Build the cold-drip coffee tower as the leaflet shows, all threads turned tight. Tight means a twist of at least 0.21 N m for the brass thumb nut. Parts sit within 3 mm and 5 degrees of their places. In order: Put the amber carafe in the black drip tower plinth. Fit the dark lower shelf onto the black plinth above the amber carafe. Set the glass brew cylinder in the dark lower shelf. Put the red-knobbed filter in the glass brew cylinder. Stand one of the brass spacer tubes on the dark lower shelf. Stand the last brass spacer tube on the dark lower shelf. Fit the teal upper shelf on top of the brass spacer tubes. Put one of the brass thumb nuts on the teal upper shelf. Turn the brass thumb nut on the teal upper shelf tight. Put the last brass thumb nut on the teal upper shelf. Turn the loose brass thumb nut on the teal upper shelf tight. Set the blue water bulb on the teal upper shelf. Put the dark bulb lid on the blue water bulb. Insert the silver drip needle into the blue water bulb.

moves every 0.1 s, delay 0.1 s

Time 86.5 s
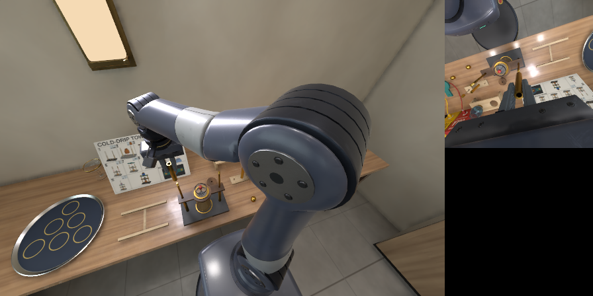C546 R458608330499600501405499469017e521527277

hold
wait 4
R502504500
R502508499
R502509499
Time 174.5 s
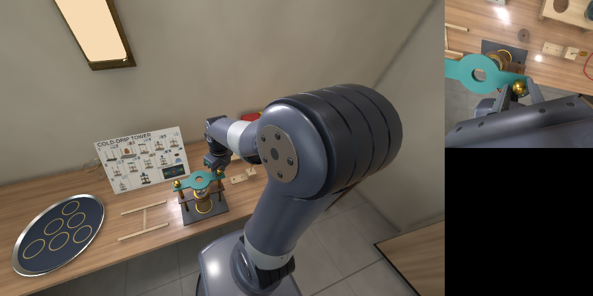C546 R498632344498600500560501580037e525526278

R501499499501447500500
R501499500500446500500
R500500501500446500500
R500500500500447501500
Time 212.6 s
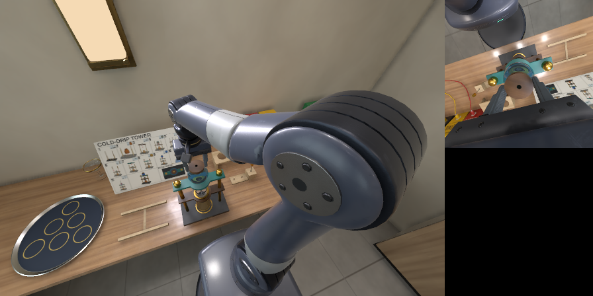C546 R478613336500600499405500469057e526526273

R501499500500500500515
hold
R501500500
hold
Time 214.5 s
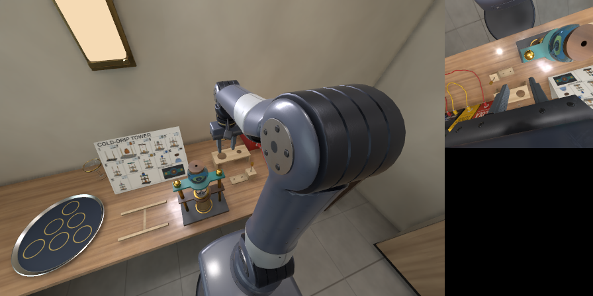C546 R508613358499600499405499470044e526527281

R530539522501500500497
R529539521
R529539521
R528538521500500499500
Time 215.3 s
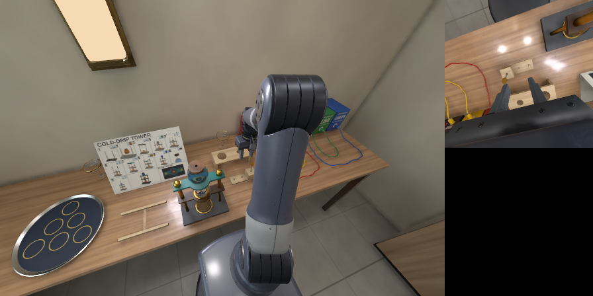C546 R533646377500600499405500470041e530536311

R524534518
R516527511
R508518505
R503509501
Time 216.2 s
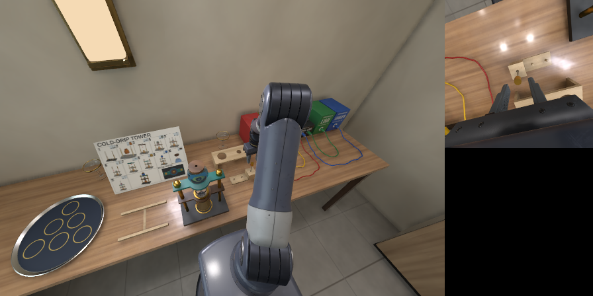C546 R544664385500600500405500470041e535545326

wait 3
R502509501
R503519502501500500489
R502521502
R501516500
R500509499
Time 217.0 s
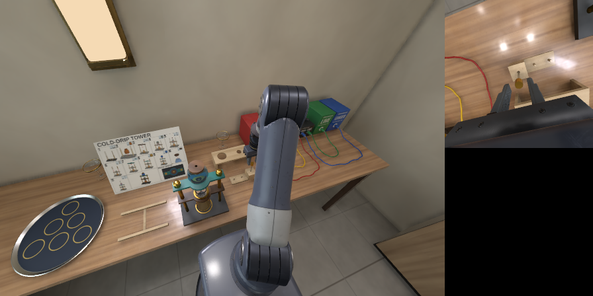C546 R545670386500600500405500470032e536549329

R500503499
hold
R500499500500500500478
hold
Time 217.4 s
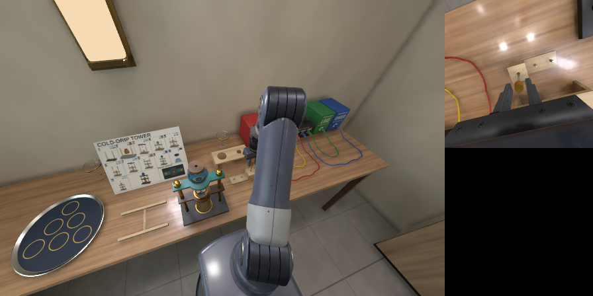C546 R545673386500600500405500470030e536550331

hold
hold
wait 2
R500489499
R500477499
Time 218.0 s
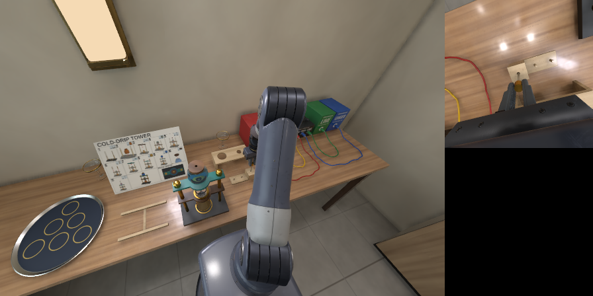C546 R545672386500600500405500470017e536550331

R501467499
R500461499
R495457496
R489453491
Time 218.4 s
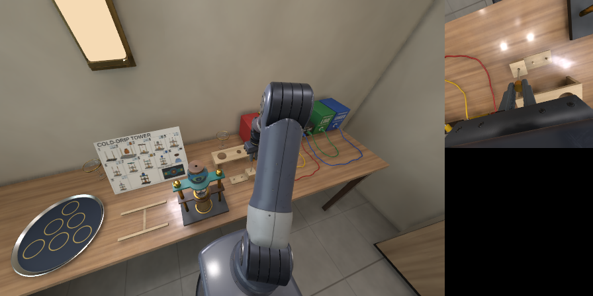C546 R545660386500600501405500470017e535544323

R483454486
R479457483500500501500
R476457482
R477458482
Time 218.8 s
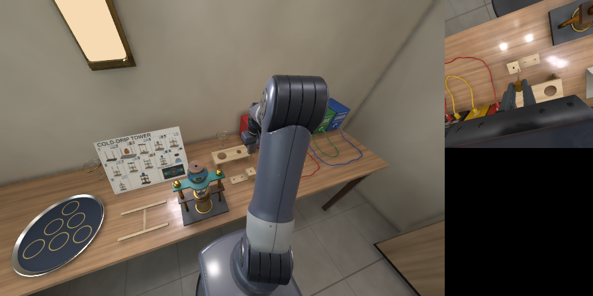C546 R538640381500600501405500470017e531535309

R477458481500500500500
R477458482
R477458482
R477458482501500501500
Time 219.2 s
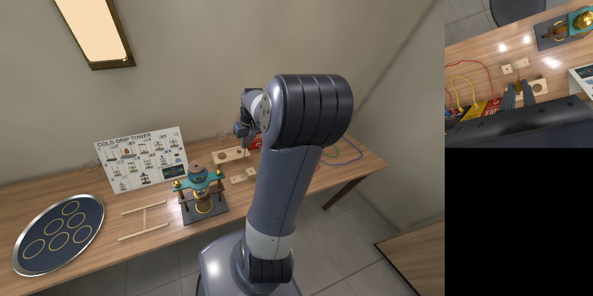C546 R527622373500600501405500470017e528529295

R477458482
R476457482
R477458483
R477458483
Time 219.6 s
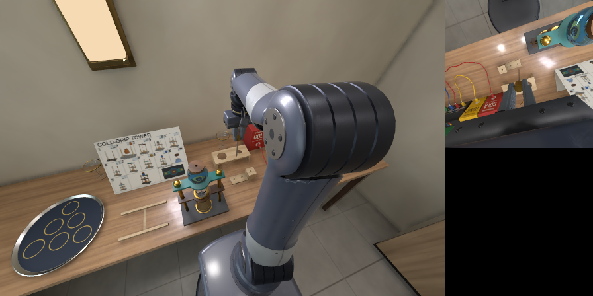C546 R517603365499600502405500469017e527527282

R475459482
R473462480
R471467478500500501500
R467471475501500501500
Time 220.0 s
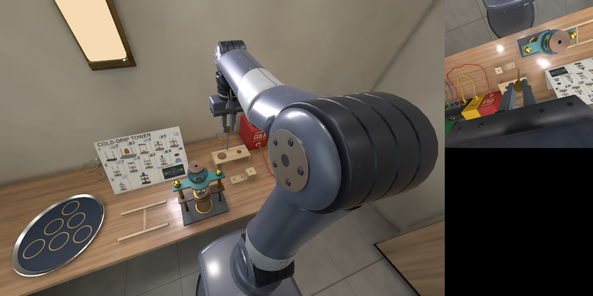C546 R506586357499600502405500469017e527526274

R464481473
R462489471
R462497471
R467502474
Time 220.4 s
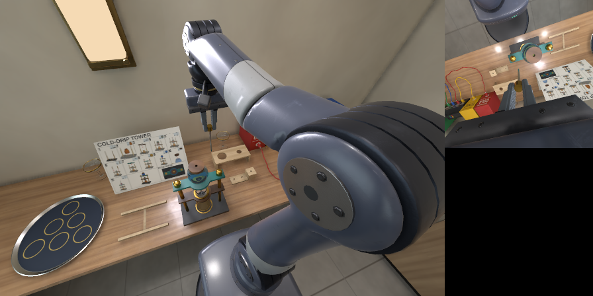C546 R490577345499600503405500469017e529526269

R476507481
R486509489
R495506496
hold
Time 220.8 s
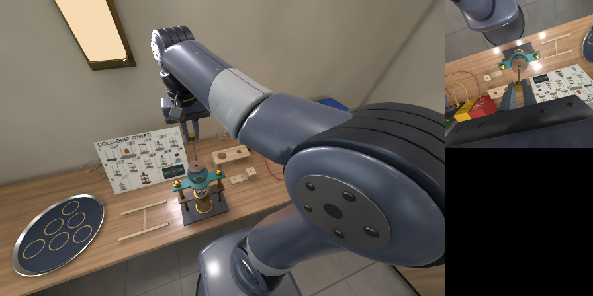C546 R479579337498600503405500469017e530526268

hold
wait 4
R500501501
hold
hold
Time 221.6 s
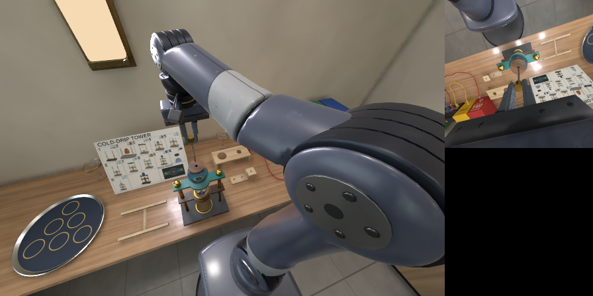C546 R478579337498600503405499469017e530526268

hold
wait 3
R502502499501500500500
R502505499
R501506499
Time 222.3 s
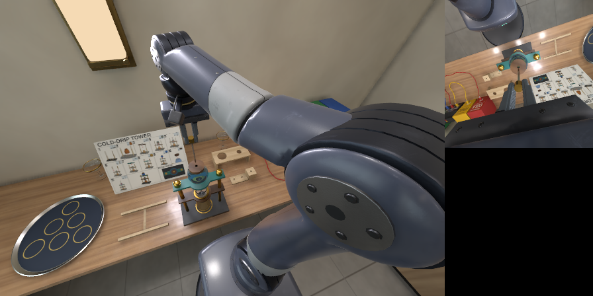C546 R479580337498600504405499469017e530526268

R501506500
R501506500
R501507500
R501508500
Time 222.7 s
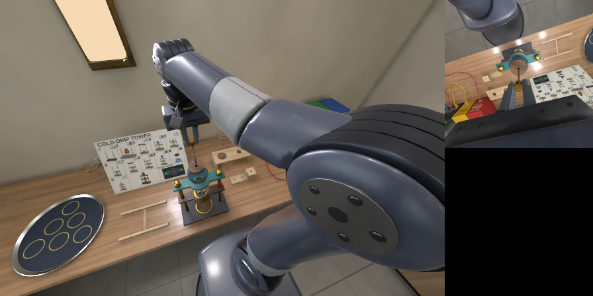C546 R479583337498600504405500469017e531526267

R501508500
hold
hold
hold
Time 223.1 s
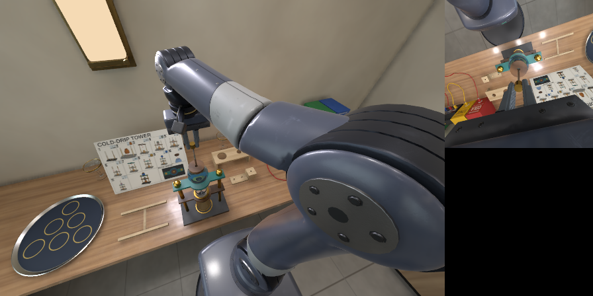C546 R479586337498600504405500469017e531526267

R501510500500500500509
R501521500
R501527500
R501528500
R501528500
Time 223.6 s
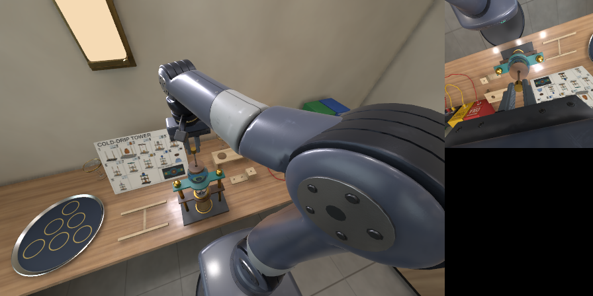C546 R479594337498600504405500469017e530526268

R501527500
R501524499500500500509
R501521499
R501515500
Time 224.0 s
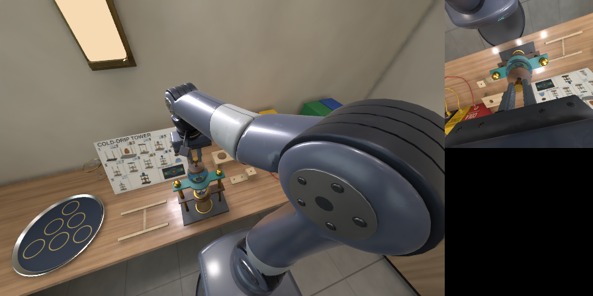C546 R479605337499600504405500470018e529526269

R501508500
R501503500
hold
hold
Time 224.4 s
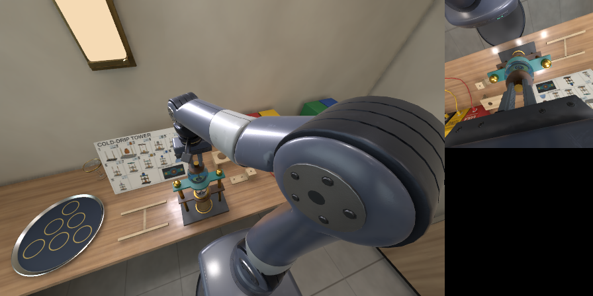C546 R479610337498600504405500470018e528526270

R500500500500500500515
hold
hold
R501499500
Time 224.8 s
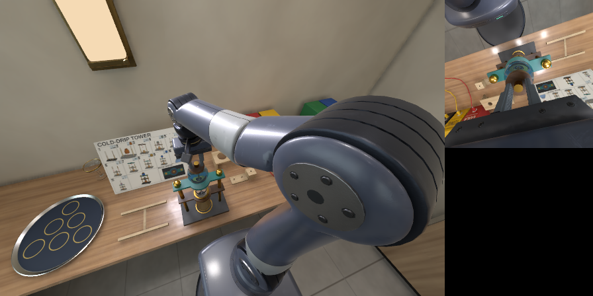C546 R478610337499600504405500470032e528526270

hold
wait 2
R501490500
R501479500500500500507
R501474498
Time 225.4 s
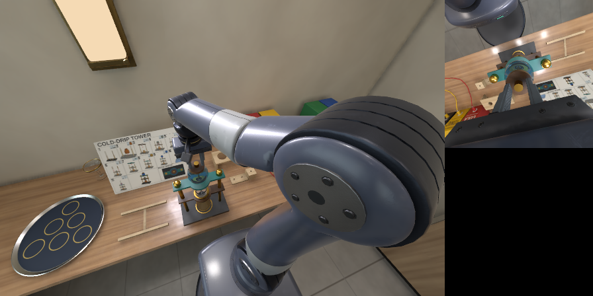C546 R479608337499600504405500470033e529526270

R502473496500500500540
R504473490499500500500
R506475485498500499540
R506482485497500499533
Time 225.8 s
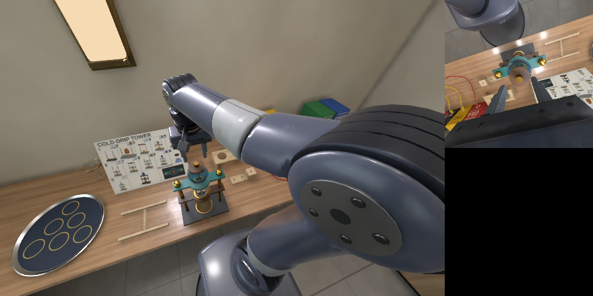C546 R479597334499600503405500469057e532526266

R504489489
R502495494
hold
R501500500
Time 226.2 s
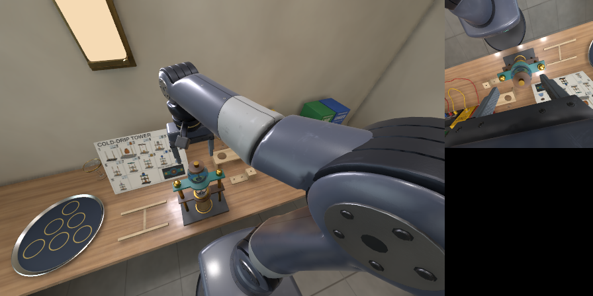C546 R481591329499600501405500469090e534526263

hold
hold
hold
hold
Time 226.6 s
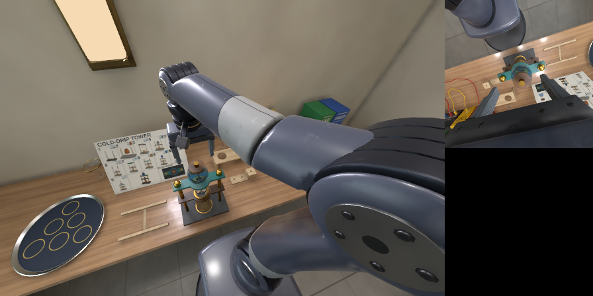C546 R481591329499600501405500469090e534526263

hold
hold
hold
hold
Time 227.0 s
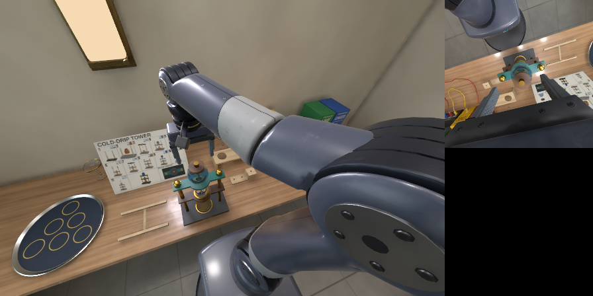C546 R481591329499600501405500469090e534526263

done
